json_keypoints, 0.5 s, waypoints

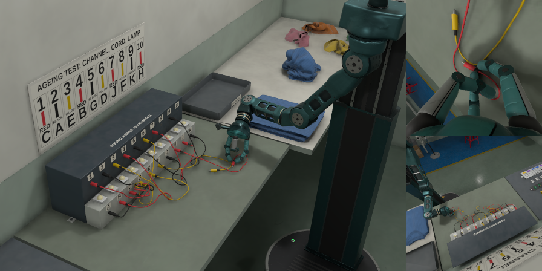R 197 -401 799, 47 10 -88, -85 -20 -48, 25, tips 0 30 107, 14 8 153, -14 8 153. Base. Camera 1710 464 2009, -70 -47 -53, -57 82 3
{"arm": {"points": [140.3, -412.9, 904.2, 216.1, -396.7, 809.9, 177.9, -405.6, 788.3], "thumb": [0.0, 29.7, 106.6], "index": [14.2, 8.2, 152.7], "middle": [-13.9, 8.0, 152.6]}, "base": [0.0, 0.0, 0.000]}

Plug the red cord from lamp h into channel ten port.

{"arm": {"points": [141.4, -411.8, 897.9, 206.5, -398.3, 797.5, 189.3, -401.8, 787.9], "thumb": [0.0, 29.6, 106.7], "index": [0.9, 1.3, 145.9], "middle": [-0.4, -0.2, 145.3]}, "base": [0.0, 0.0, -0.001]}
